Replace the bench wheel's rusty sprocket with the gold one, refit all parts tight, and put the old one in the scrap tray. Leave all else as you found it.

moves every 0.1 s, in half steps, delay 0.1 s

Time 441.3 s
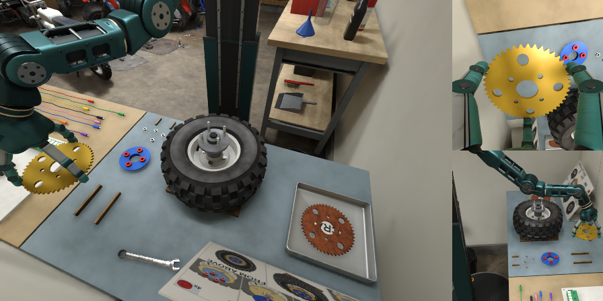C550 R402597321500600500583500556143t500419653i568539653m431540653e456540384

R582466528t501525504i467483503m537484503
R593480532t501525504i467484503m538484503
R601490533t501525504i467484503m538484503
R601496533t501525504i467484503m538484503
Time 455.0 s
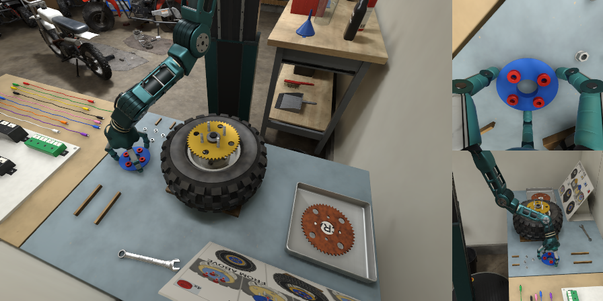C550 R417648365499600500600501505107t500438652i554531652m447531652e475564412

Rt500504501i491495501m509495501
Rt500510501i482490500m518490500
Rt500516500i475486498m524486498
hold
Rt500517499
Ri478487498
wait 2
R500488500
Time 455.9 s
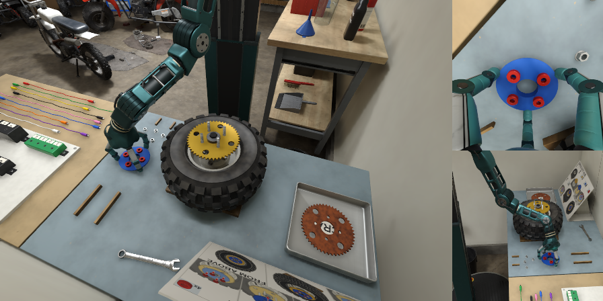C550 R417648365499600500600501505103t500439653i552530652m449530653e475564412

R500474500
R500462500
R502452501
R500436500
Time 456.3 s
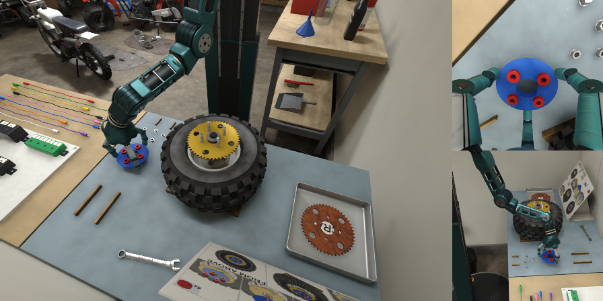C550 R418642365499600500600501505103t500439653i552530652m449530653e476565414

R500424500
R500418500
R500414500
R500412500
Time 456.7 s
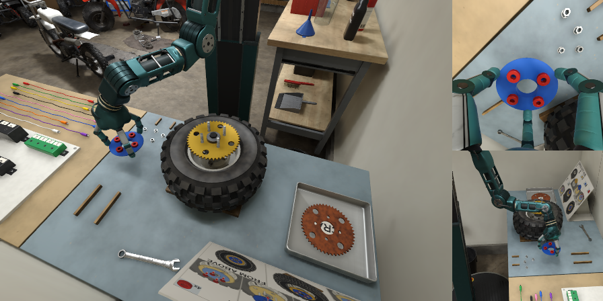C550 R418625365499600500600501505103t500439653i552530652m449530653e478567417

R500414500
R504414498
R510414498
R524418494
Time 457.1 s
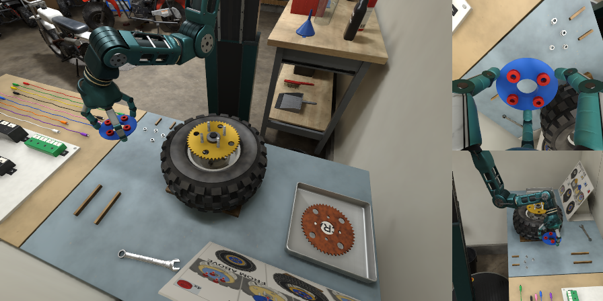C550 R418606365499600500600501505103t500439653i552530652m449530653e477566416

R539426491501498498500
R555440491501486498500
R566456488500474500500
R575474485500470500500
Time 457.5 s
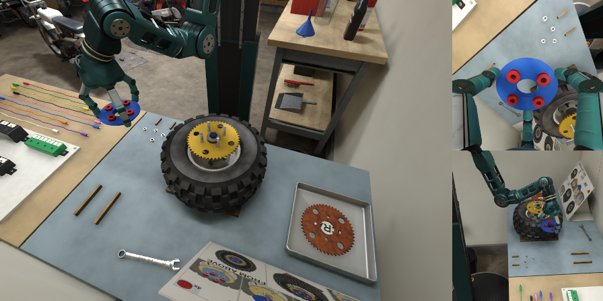C550 R428592363499600500599501512103t500439653i552530652m449530653e478566413

R584486485501472498500
R585494483501472498500
R584498485501474498500
R584500485498476499500
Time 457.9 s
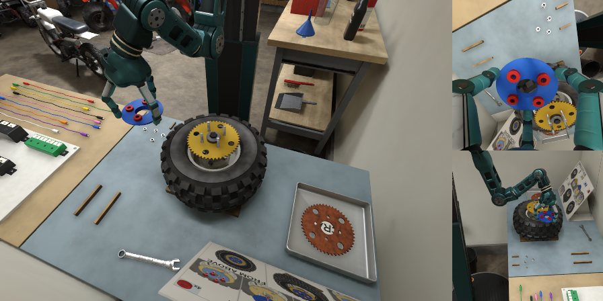C550 R446589360499600500594501534103t500439653i552530652m449530653e485568416

R585500483498476499500
R585500483501474498500
R584498485501474498500
R584498485498476499500
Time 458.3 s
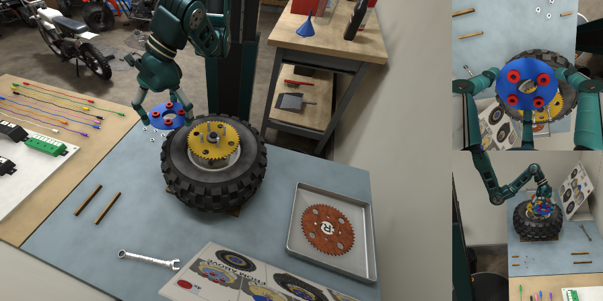C550 R465589356499600500586501551103t500439653i552530652m449530653e491569418

R584500485498476499500
R581500485501476498500
R577500484501476498500
R560500488500480497500
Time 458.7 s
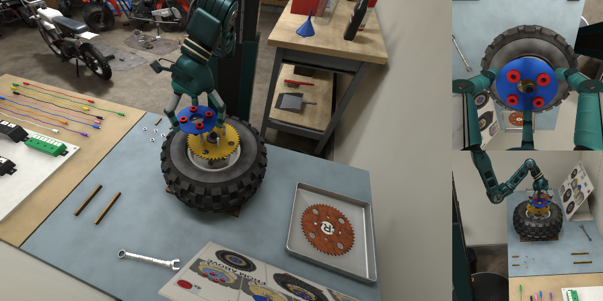C550 R483589353499600500575501566103t500439653i552530652m449530653e496569419

R541502492500486497500
R522508495498492499500
R511512499
R504510501
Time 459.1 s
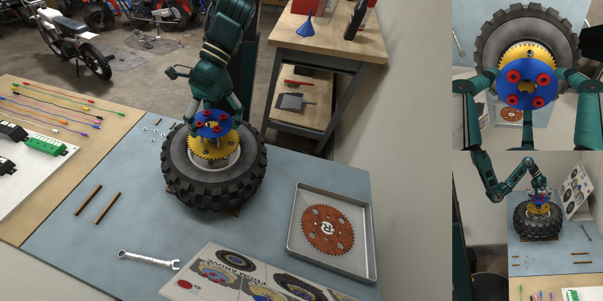C550 R492591351499600500568501573103t500439653i552530652m449530653e498569419

hold
R501500498
hold
hold
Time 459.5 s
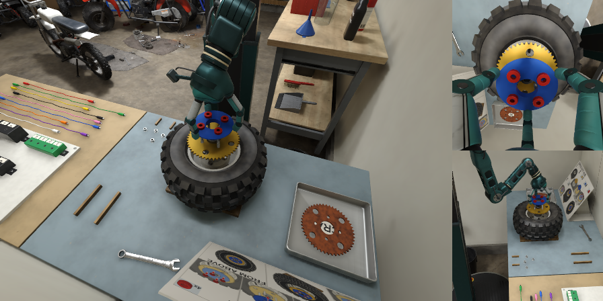C550 R492592351500600500568501573103t500439653i552530652m449530653e498569420

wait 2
R499506502
R497512500
R497514500500502500500
R499512502i478486498m521487498
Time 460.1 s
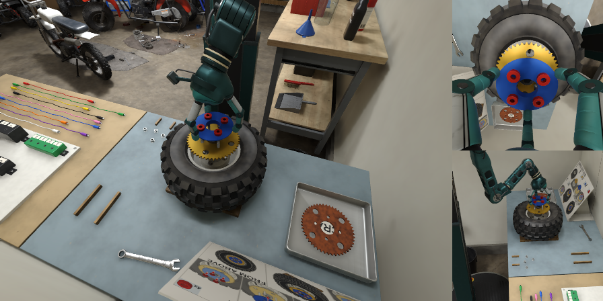C550 R492593351499600499568501573103t500439653i552530652m449530653e498570421

Ri478486498m521487498
R500502500i478486498m521487498
Ri478486498m521487498
Ri478486498m521487498
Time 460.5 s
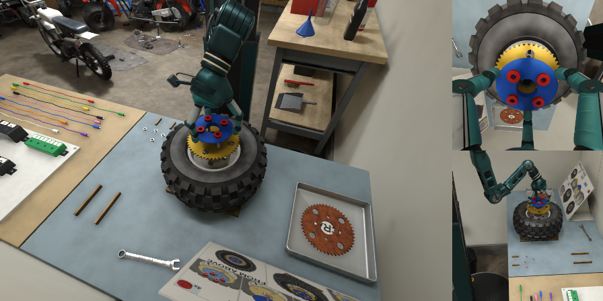C550 R492595351500600499569501572103t500439653i552530652m449530653e498570422

Ri478486498m521487498
Ri478486498m521487498
Ri478486498m521486498
Ri478486498m521486498
Ri478486498m521486498
Ri479486498m521486498
R500500503i479486498m521486498
R500508503i479486498m521486498
R500516500i479486498m521486498
R500522500i479486498m521486498
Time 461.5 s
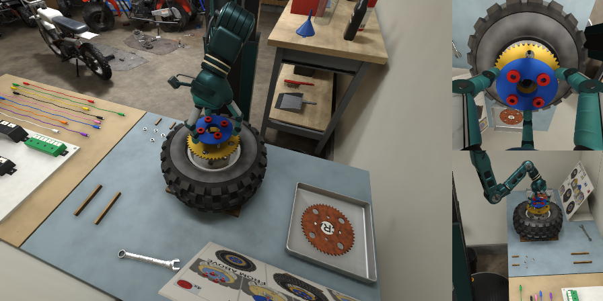C550 R492597351499600500569501572103t500439653i552530652m449530653e498570422

R500522500i479486498m521486498
R499520502i479486498m521486498
R500516500i479486498m521486498
R500510500i479486498m521486498
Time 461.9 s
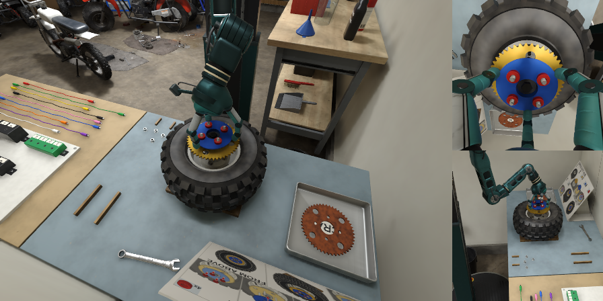C550 R492602351500600500569501572103t500439653i552530652m449530653e498570424

Ri479486498m521486498
R499500502i479485498m521486498
Ri479485498m521486498
Ri479486498m521486498
Ri479486498m521486498
Rt500512500i484489499m516489499
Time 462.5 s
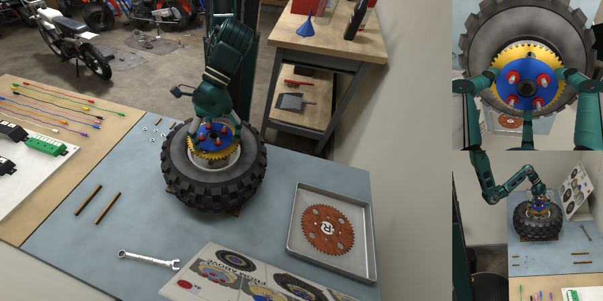C550 R492603351499600499569501572105t500438653i552530652m448530653e497570425

R500500500t500504500i495496500m506496500
R500502500t500499500i501500500m499500500
Rt500499500i501501500m499501500
R499500502t500498500i501501500m499501500
R500498500t500498500i502501500m498501500
R500494500t500495500i505503500m496503500
R500484500t500495500i505503500m494503500
R500472500
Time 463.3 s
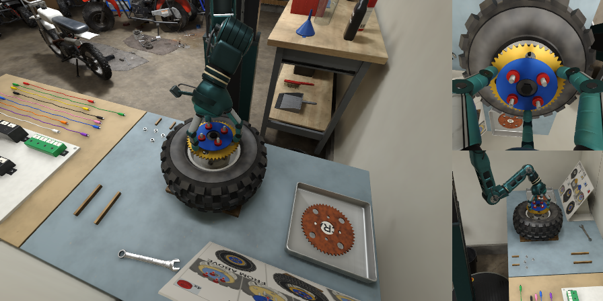C550 R492602351499600500569501572115t500433653i556533652m444532653e498570425

R500456500t500499500i502501500m498501500
R500446500
R501454498
R500470500
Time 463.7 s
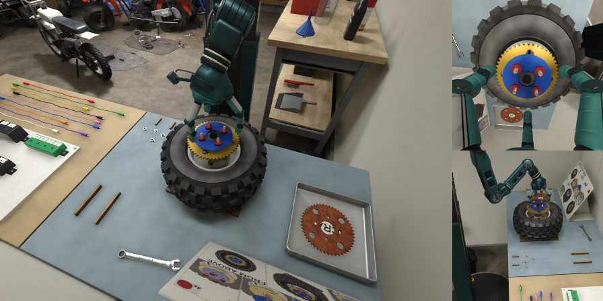C550 R492592351499600499569501572120t500431653i559534652m441534653e498570421

R500484500
R500492500
hold
hold
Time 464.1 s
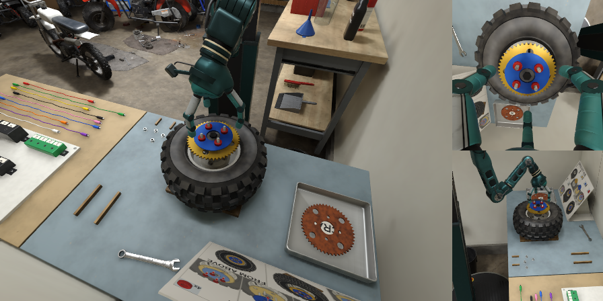C550 R492589351499600499569501572120t500431653i559534652m441534653e498569418

hold
B496500500
B485500500
B469500500
B456500500
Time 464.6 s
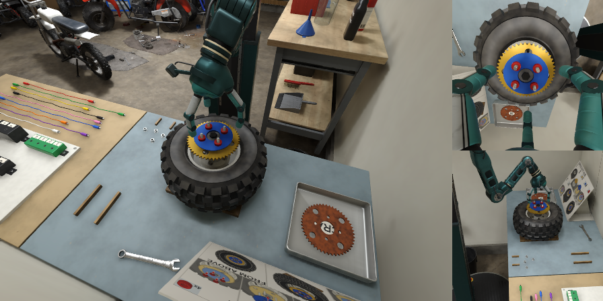C550 R492589353500600500569500572120t500431653i559534652m441534653e499569421

B448500500
B447500499
B451500499
B461500500
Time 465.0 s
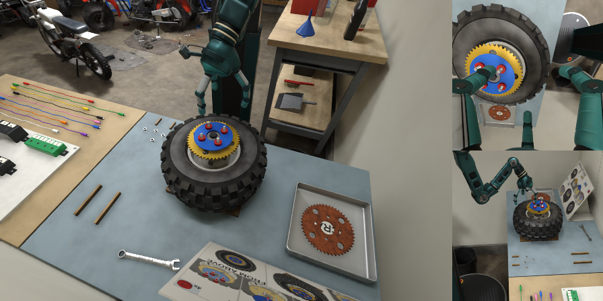C550 R497588376499600499569501572120t500431653i559534652m441534653e503569442

B475500500
B490500500
hold
hold
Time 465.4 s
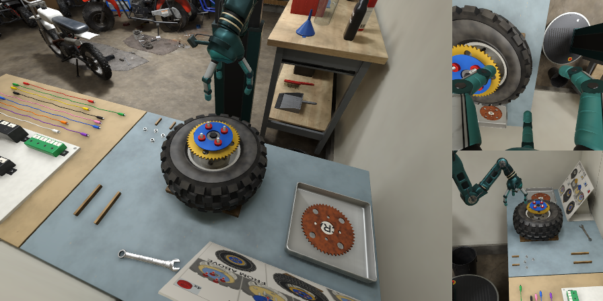C550 R500588387499600499569501572120t500431653i559534652m441534653e506569454

hold
hold
hold
hold
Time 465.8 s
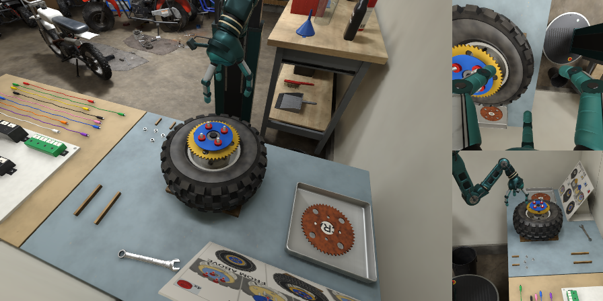C550 R499589386500600500569501572120t500431653i559534652m441534653e506569453

hold
hold
hold
R486500504500504500500t500505500i497498500m503499500
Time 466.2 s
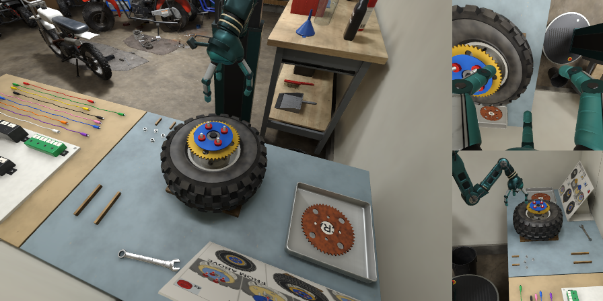C550 R499589386500600499569501572120t500431653i559534652m441534653e506569453

R468500510500508500500t500510500i492495500m507496500
R447500513500514500500t500512500i489494500m510494500
R427500514500518500500i489494500m510494500
R412500517500522500500t500505500i489494500m510494500
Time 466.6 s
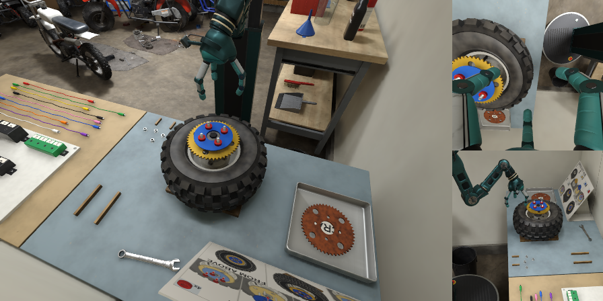C550 R493589388500600499574501568104t500441653i552530652m447531653e504569454

R402500519500526500500t500503500i489494500m510494500
R401500521500526500500t500505500i490494500m510494500
R401498521500526503500t500507500i490494500m510494500
R401500521500526503500t500509500i490494500m510494500
